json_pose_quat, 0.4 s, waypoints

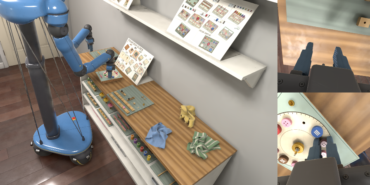R 446 29 848, 0 0 -100, -38 -93 0, 15. L 337 473 904, 6 4 -100, 25 -97 -3, 44. Base. Camera 117 -1449 1862, 31 73 -61, 94 -32 10
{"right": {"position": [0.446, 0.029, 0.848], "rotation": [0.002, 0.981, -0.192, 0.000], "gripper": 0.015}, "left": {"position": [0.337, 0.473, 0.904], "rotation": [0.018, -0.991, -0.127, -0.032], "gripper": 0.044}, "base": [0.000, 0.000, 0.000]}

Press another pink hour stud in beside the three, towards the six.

{"right": {"position": [0.446, 0.029, 0.845], "rotation": [0.001, 0.982, -0.188, 0.001], "gripper": 0.030}, "left": {"position": [0.337, 0.472, 0.905], "rotation": [0.017, -0.991, -0.127, -0.025]}}
